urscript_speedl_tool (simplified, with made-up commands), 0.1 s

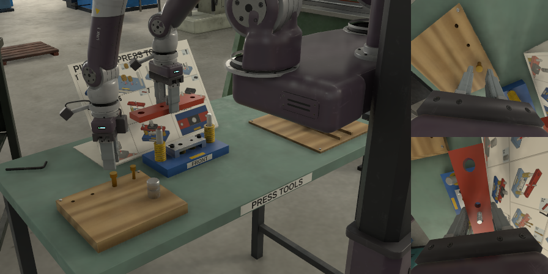R -114 470 1240, 0 100 0, -64 0 76, 50. L -236 526 1015, 1 100 -1, 2 1 100, 30. Base. Camera 594, -1 42 91, 100 2 0

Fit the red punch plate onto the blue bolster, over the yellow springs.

right: speedl(in_tool([-0.046, -0.123, 0.011, 0.01, 0.00, -0.09]), a=5)
right: rq_move(147)
left: speedl(in_tool([0.000, 0.000, 0.000, 0.00, 0.00, 0.00]), a=5)
left: rq_move(174)
set_base([0.000, 0.000, 0.00])
